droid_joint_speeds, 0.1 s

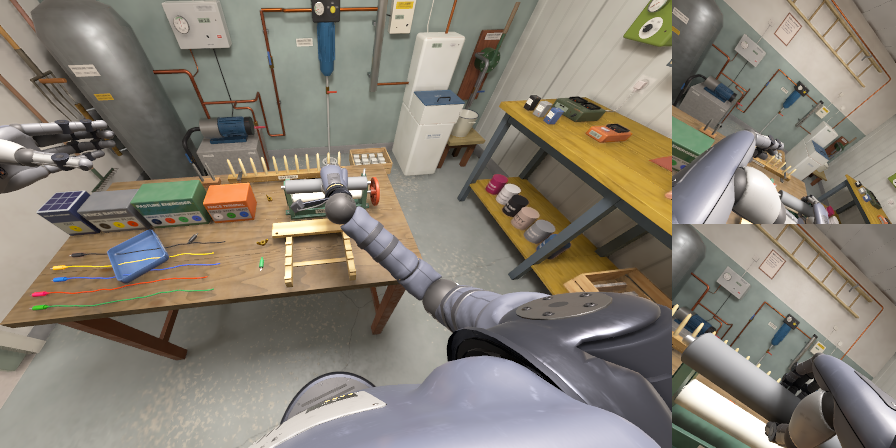R joints 23 18 -28 104 -25 -62 50, 652 -202 194, 58 -15 -80, 78 -20 60, 37, tips 16 20 125, 21 72 125, 4 72 125, -13 72 122, -27 70 109. L joints 37 48 -3 111 91 -60 67, 542 205 483, 6 -98 -20, -100 -7 4, 96, tips 15 12 123, 21 -106 124, 4 -106 125, -13 -107 122, -28 -104 102. Torso joints 799. Base. Camera 123 -28 665, 60 -23 -77, -36 -93 0

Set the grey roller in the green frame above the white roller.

[0.38, -0.03, 0.04, -0.55, 0.19, 0.25, -0.05, 0.77, 0.000, 0.000, 0.000, 0.000, 0.000, 0.000, 0.000, 0.000, 0.000, 0.000, 0.000, 0.000, 0.000, 0.000, 0.000, -0.01, 0.00, 0.01, 0.00, 0.00, 0.00, 0.00, 0.00, 0.000, 0.000, 0.000, 0.000, 0.000, 0.000, 0.000, 0.000, 0.000, 0.000, 0.000, 0.000, 0.000, 0.000, 0.000, 0.002, 0.000, 0.000, 0.00]
